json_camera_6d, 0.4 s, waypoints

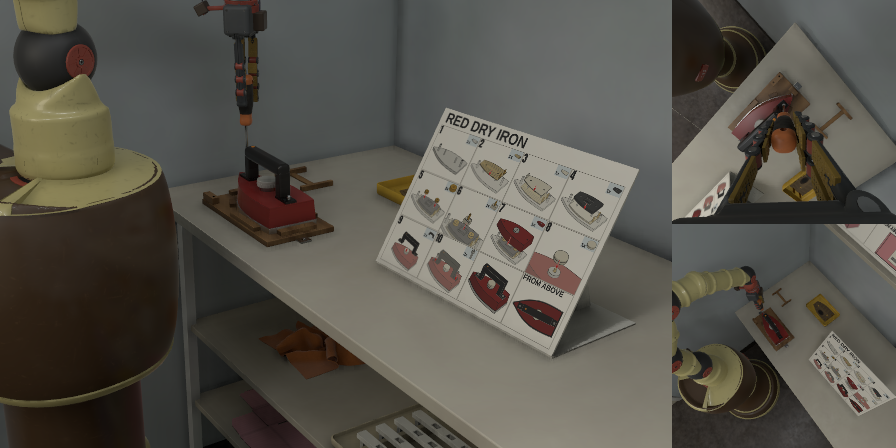R -182 -259 1908, 0 93 36, 16 -36 92, 30. Base. Camera 701, 1 -93 -37
{"arm": {"position": [-0.182, -0.259, 1.908], "rotation": [-0.987, -0.058, 0.149, 0.160, -0.358, 0.920], "gripper": 0.030}, "base": [0.000, 0.000, 0.000]}

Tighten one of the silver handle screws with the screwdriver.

{"arm": {"position": [-0.182, -0.257, 1.910], "rotation": [-0.837, -0.204, 0.507, 0.547, -0.313, 0.777], "gripper": 0.022}, "base": [0.000, 0.000, 0.000]}
